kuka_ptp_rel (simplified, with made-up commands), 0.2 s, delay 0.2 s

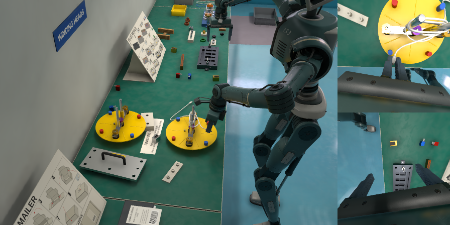R joints 116 74 -121 109 -85 82 109, 406 -372 240, 0 1 -100, 97 24 0, 110. L joints 97 68 -122 118 -108 59 -135, 406 301 130, 19 -3 -98, -18 -98 0, 10. Torso joints 475. Base. Camera 386 1528 1135, 13 -79 -60, -99 -16 0

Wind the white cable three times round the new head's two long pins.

R: PTP_REL {A1 -0.06, A2 -0.06, A3 -0.02, A4 -0.13, A5 0.03, A6 -0.05, A7 -0.08}
L: PTP_REL {A1 -4.81, A2 -1.25, A3 -0.31, A4 1.52, A5 -11.37, A6 -5.40, A7 9.35}
L: GRIP(0.0)
